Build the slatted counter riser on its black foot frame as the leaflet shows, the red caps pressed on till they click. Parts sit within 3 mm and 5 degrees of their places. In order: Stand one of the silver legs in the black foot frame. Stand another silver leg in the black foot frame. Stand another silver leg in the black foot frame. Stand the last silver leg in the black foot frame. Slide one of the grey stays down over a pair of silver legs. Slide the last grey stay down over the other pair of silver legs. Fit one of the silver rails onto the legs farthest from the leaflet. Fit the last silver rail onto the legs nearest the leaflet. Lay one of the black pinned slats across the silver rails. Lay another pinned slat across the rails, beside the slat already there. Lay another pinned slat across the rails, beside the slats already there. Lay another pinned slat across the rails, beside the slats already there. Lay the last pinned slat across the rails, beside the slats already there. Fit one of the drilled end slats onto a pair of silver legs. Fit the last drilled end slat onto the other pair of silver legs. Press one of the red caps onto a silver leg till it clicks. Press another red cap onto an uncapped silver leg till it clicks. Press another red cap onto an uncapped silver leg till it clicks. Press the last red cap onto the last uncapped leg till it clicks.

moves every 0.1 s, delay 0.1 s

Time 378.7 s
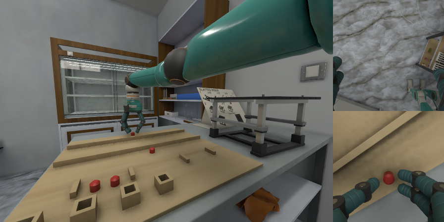C505 R460539390498600500400498506026t500478646i512521646m488521647e509478333 L345457216482597518571500571126t500575645i512426647m488426647e425419226 E454506

hold
hold
hold
Rt500505500i500496500m500495500
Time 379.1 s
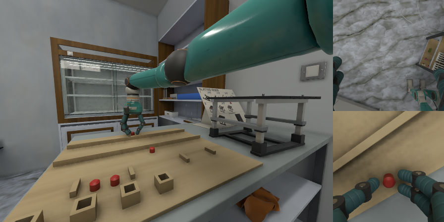C505 R460540390498600500400498506026t500478646i512521646m488521647e510478333 L345457216482597518571500571126t500575645i512426647m488426647e425418226 E454506

R501500499
Rt500506500i500496500m500495500
Rt500506500i500495500m500495500
Rt500505500m500495500
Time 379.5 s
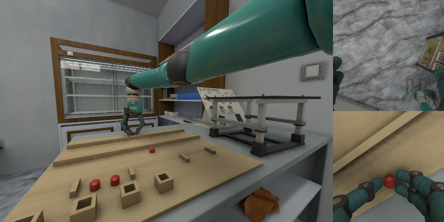C505 R460540390498600500400498506016t500484646i512517646m488516647e511478334 L345457216482597518571500571126t500575645i512426647m488426647e425418226 E454506

Rt500506500i500495500m500495500
Rt500501500i500495500m500499500
Rt500502499i500499500m500498499
Rt500505498i500498499m500495498
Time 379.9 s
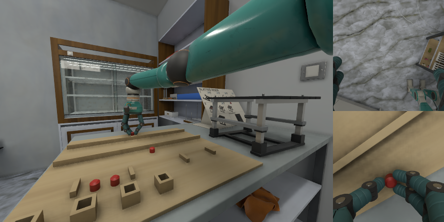C505 R460540390498600500400498506010t500486646i512514647m488514647e511478334 L345457216482597518571500571126t500575645i512426647m488426647e425418226 E454506

Rt500509496i500496498m500493497
Rt500508497m500494498
Rm500494498
hold
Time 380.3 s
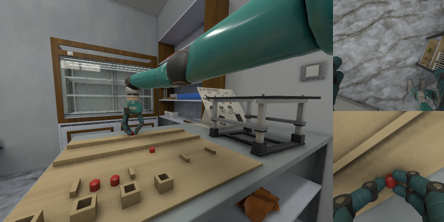C505 R460540390498600500400498506009t500488646i512514647m488513647e511478334 L345457216482597518571500571126t500575645i512426647m488426647e425418226 E454506

Ri500495498m500493498
R500499500t500507497
R501490500
R503480501t500508497
R513473502
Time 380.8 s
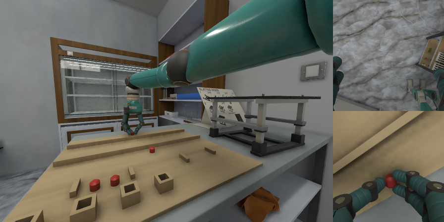C505 R460538389498600500400498506008t500488646i512513646m488513647e512477334 L345457216482597518571500571126t500575645i512426647m488426647e425418226 E454506

R524469502500499499500
R535468504i500494498m500492497
R541470504t500509497
R544472504
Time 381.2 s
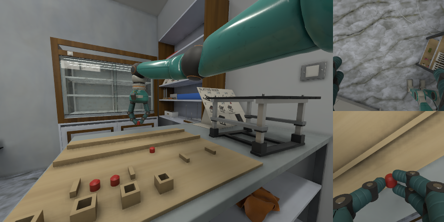C505 R470525391498600501400498505008t500488646i512514646m488513647e525473339 L345457216482597518571500570126t500575645i512426647m488426647e425418226 E454506

R544473505t500509496
R544474505
R545475505500499500500e538485501
R546476505
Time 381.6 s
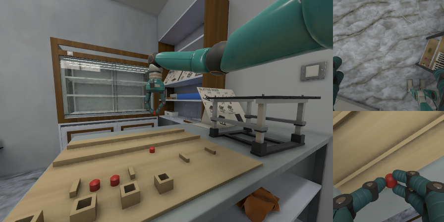C505 R489513393498600501400498506008t500488646i512514646m488513647e544468342 L345457216482597519571500570126t500575645i512426647m488426647e425418226 E454506

R546477505
R546478505499499500500
R546477505
R547478505
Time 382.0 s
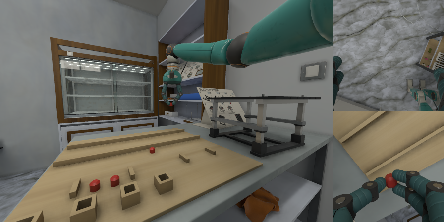C505 R509502395498600501400498504008t500488645i512514646m488513647e560462341 L345457216482597518571500570126t500575645i512426647m488426647e425419226 E454506

R547479505
R547480506
R547480506500499500500
R547480506
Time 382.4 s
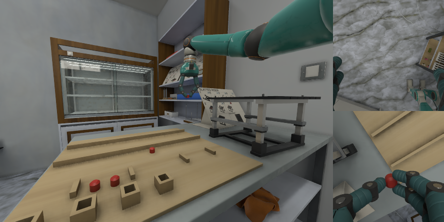C505 R530493397498600500400498504008t500488645i512514646m488513647e571458338 L345457216482597519571500571126t500575645i512426647m488426647e425419226 E454506

R547481505
R544484505
R540487504
R531493504500499500500
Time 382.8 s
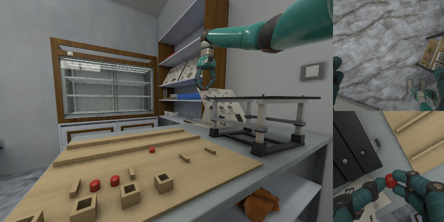C505 R551485399497600500400497503008t500488645i512514646m488513647e578454334 L345457216482597519571500571126t500575645i512426647m488426647e425419226 E454506

R520497503
R510500501500500499500
R503500500
hold
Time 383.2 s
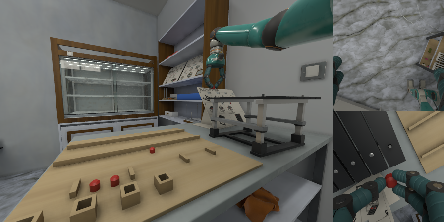C505 R561483400497600500400497502008t500488645i512514646m488513647e579453333 L345457216482597518571500571126t500575645i512426647m488426647e425419226 E454506

hold
hold
B499496498
B497490495
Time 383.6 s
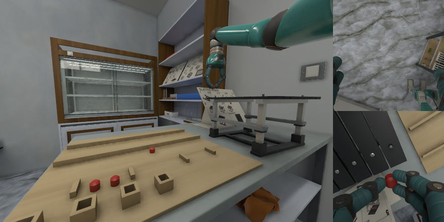C505 R561482400498600500400498502008t500488645i512514646m488513647e579453333 L345457216482597518571500571126t500575645i512426647m488426647e425419226 E454506

B495484492
B494478490
B492473488
B491469486
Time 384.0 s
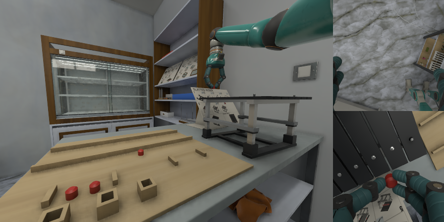C505 R561482400498600500400498502008t500488645i512514646m488513647e578453333 L345457216482597519571500570126t500575645i512426647m488426647e424419225 E454506

B490467484
B490467484
B491468485
B492470486
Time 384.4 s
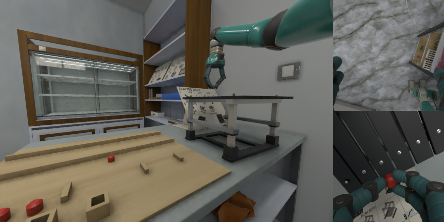C505 R561483400498600500400498502008t500488645i512514646m488513647e577453333 L345457216482597518571500570126t500575645i512426647m488426647e423419224 E454506

B492474487
B494479490
B496485493
B497491496
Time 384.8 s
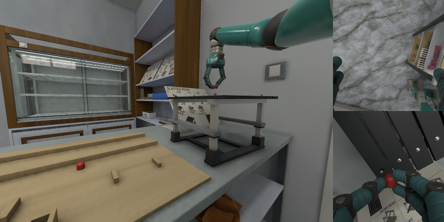C505 R561483400498600500400498502008t500488645i512514646m488513647e578453333 L346457216482597518571500571126t500575645i512426647m488426647e424419225 E454506

hold
hold
hold
hold
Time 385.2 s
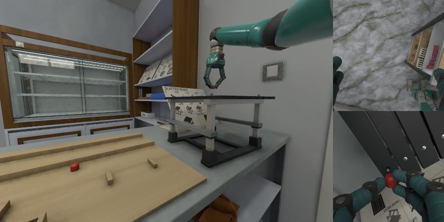C505 R561482400498600500400498502008t500488645i512514646m488513647e579453334 L345457216482597518571500571126t500575645i512426647m488426647e425419226 E454506

hold
Rt500508497i500493497
hold
hold
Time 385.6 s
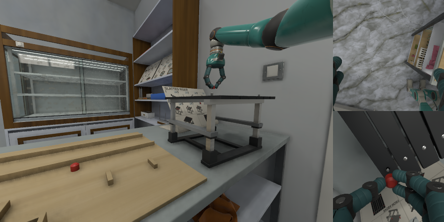C505 R561483400498600500400498502008t500488645i512513646m488513647e579453333 L345457216482597518571500571126t500575645i512426647m488426647e425419226 E454506

R501508500500500501500
R502516500
R503517499500500501500
R502514499500500502500
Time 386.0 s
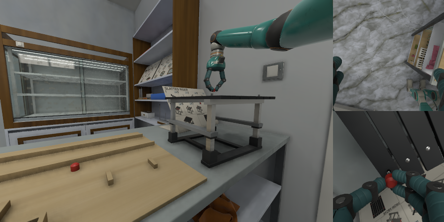C505 R561487400497600500400497502008t500488646i512513646m488513647e582454333 L345457216482597518571500571126t500575645i512426647m488426647e425419226 E454506

R501508500
R500503500
hold
hold
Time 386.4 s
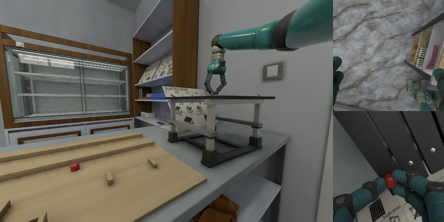C505 R562490400495600500400495502008t500488646i512513646m488513647e584454331 L345457216482597518571500571126t500575645i512426647m488426647e425419226 E454506

hold
R500500500500501499500
R499501500
R499503500500500499500
R500505500
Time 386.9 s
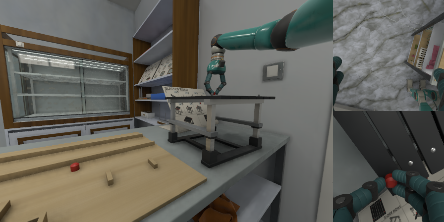C505 R561490400496600500400496503008t500488646i512513646m488513647e584454331 L345457216482597518571500571126t500575645i512426647m488426647e425419226 E454506

R500505500
R500505500
R500505500
R500505500
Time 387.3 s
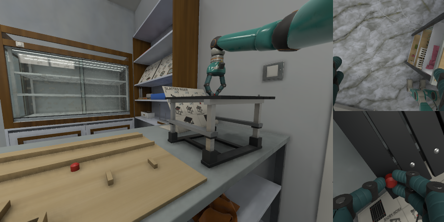C505 R561493400497600500400497503008t500488646i512513646m488513647e585455331 L345457216482597518571500571126t500575645i512426647m488426647e425419226 E454506

hold
R500500500
hold
hold
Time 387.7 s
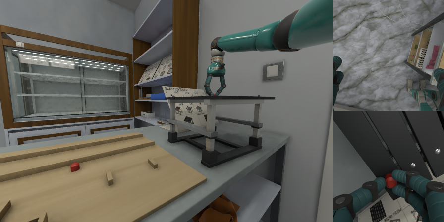C505 R562493400497600500400497503008t500488646i512513646m488512647e585455331 L345457216482597518571500571126t500575645i512426647m488426647e425419226 E454506

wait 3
Rt500511496i500492498m500490496
Rt500518491i500487495m500484493
Rt500523488i500483493m500480491
Ri500482492
R500503500
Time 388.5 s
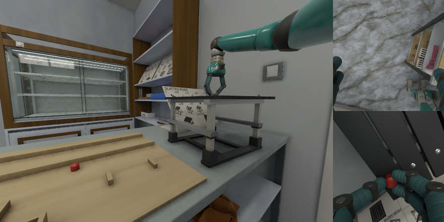C505 R562493400497600500400497503006t500489645i512513646m488512646e585455331 L345457216482597518571500571126t500575645i512426647m488426647e425419226 E454506

R500505500
R500507500m500481491
R500509501500500500500
R499510501
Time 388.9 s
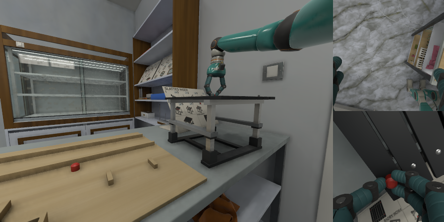C505 R562494400497600501400497503005t500489645i512512646m488511646e586455331 L345457216482597519571500571126t500575645i512426647m488426647e425419226 E454506

R499511501
Rt500523487
hold
R500507501
R500504501
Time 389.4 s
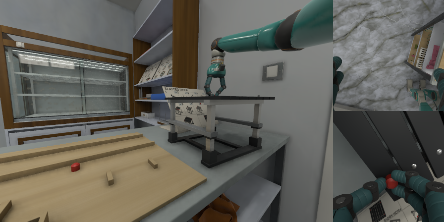C505 R562494400496600501400496503005t500490645i512512645m488511646e586455331 L345458216482597519571500571126t500575645i512426647m488426647e425419227 E454506

R500501501
R500499501
hold
hold
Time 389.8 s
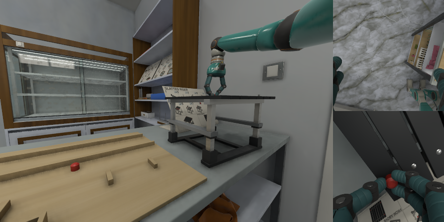C505 R562494400497600500400497503005t500490645i512512646m488511646e586455331 L345457216482597518571500571126t500575645i512426647m488426647e425419226 E454506

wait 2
Rt500512495i500491497m500490497
Rt500499500i500499500m500499500
Rt500499500i500501500m500501500
R500500500t500498500i500503500m500502500
Rt500498499i500504499m500504499
Rt500493500i500507500m500507500
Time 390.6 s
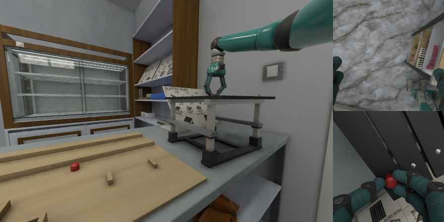C505 R562493400497600501400497503011t500486645i512515646m488514647e586455331 L345457216482597518571500571126t500575645i512426647m488426647e425418226 E454506

Rt500492499i500507500m500507499
Rt500494500i500504501m500505500
Ri500501500m500502500
hold
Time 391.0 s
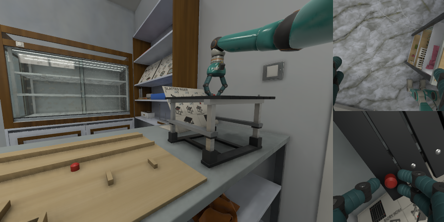C505 R562493400497600501400497503025t500479645i512520646m488521646e586455331 L345457216482597518571500571126t500575645i512426647m488426647e425418226 E454506

Ri500499500
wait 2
R500490500i500501500
R499480499
R494478495500501500500
R489482489500503499500
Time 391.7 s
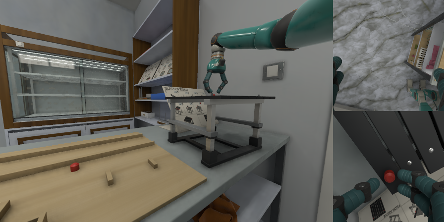C505 R561488400496600501400496503025t500479645i512521646m488521646e584454331 L345457216482597518571500571126t500575645i512426647m488426647e425418226 E454506

R478487479500505499500
R469492471500506500500
R464497466499507500500
R461499464499508500500
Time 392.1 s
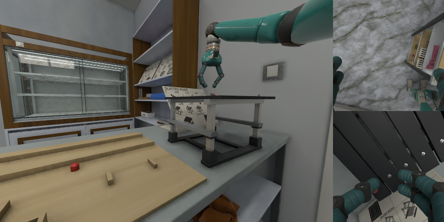C505 R550483390497600502401497511025t500479645i512521646m488521646e587452329 L345457216482597518571500571126t500575645i512426647m488426647e425419226 E454506

R460501464499508500500
R460503464499508500500
R460505464499508501500
R461505464500508501500
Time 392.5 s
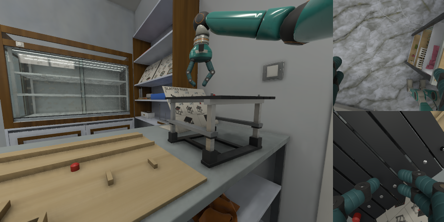C505 R532483374498600502403498523025t500479645i512521646m488521646e588451329 L345457216482597518571500571126t500575645i512426647m488426647e425419226 E454506

R461505464500508500500e490502506
R461507465499508500500
R460507465499508501500
R461508465499508501500
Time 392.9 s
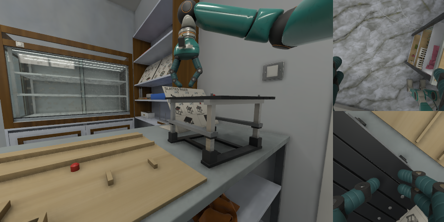C505 R515486358498600502406498535025t500479645i512521646m488521646e583453332 L345457216482597518571500571126t500575645i512426647m488426647e425419226 E454506

R461509465499508500500
R461509465499508500500
R461510465500508500500e468503510
R462511465500508500500e467497507
